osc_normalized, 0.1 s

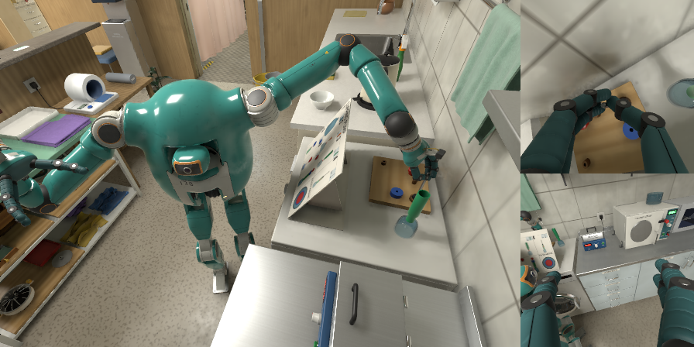R 330 -278 372, 54 76 -37, 80 -60 -6, 126, tips 0 -75 146, 12 74 147, -12 74 147. L 276 730 151, 17 58 -80, 53 -74 -42, 0, tips 0 7 145, 12 -3 145, -12 -10 147. Base. Camera 791 148 777, -71 6 -70, 15 99 -7

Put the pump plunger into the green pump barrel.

[0.000, 0.000, 0.000, 0.000, 0.000, 0.000, -1.00, 0.000, 0.000, 0.000, 0.000, 0.000, 0.000, 0.000, 0.000, 0.000, 0.000, 0.000, 0.037, 0.000, 0.000, 0.000, 1.00, 0.000, 0.000, 0.000, 0.000, 0.000, 0.000, 0.000, 0.000, 0.000, 0.000, 0.000, 0.000]
